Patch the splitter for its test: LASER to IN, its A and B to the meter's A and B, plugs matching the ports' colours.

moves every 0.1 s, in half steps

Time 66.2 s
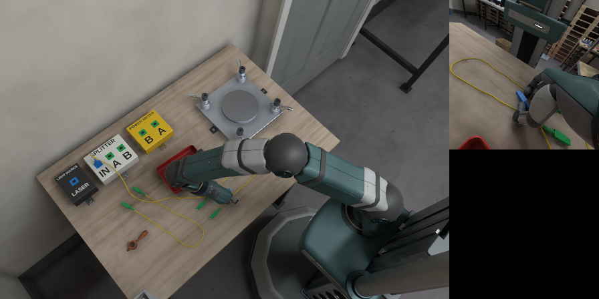C565 R517802350522593530580500440011t518528606i517566607m506543574e545694337

Rt500504500i501495500
hold
Rt500504500
R500502500t500503500i500495500
Ri500495500
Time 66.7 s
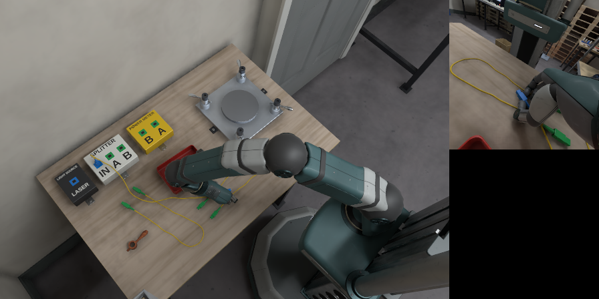C565 R517802350522593530580500440005t518532606i518561608m506543574e545694337

Rt500498500i500499500
Rt500506497i501493496m500500498
Rt502514493i503487492m500500497
R500496500t502515493i503486492m500500497
R500476500t501509496i501491496m500500497
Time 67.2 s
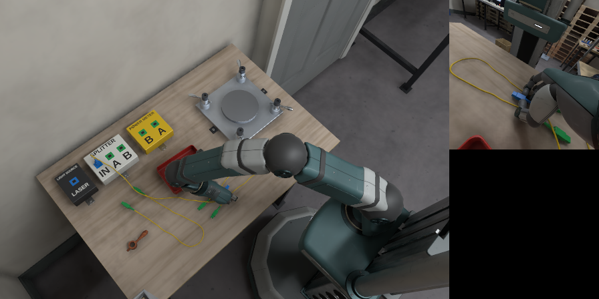C565 R517802350522593530580500440000t518535605i521557607m507543571e545694337

R500456500t501506497i499493497m500500497
R500448500m500500497
R502452500m500500497
R500472500m500500497
R500490500
